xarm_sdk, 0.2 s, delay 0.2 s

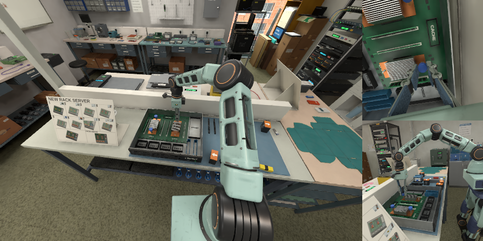R 607 148 83, 0 0 -100, 100 -8 0, 23. Base. Head -1 47. Camera 0 134 697, 68 -1 -73, -2 -100 0
arm.set_servo_cartesian([606.8, 148.0, 82.5, -179.7, 0.2, 85.4])
arm.set_gripper_position(143)
base.move(0.0, 0.0, 0.0)
head.move(-1.0, 47.0)

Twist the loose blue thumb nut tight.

arm.set_servo_cartesian([606.9, 148.1, 83.5, -180.3, 0.0, 35.8])
arm.set_gripper_position(76)
base.move(-0.1, -0.1, 0.0)
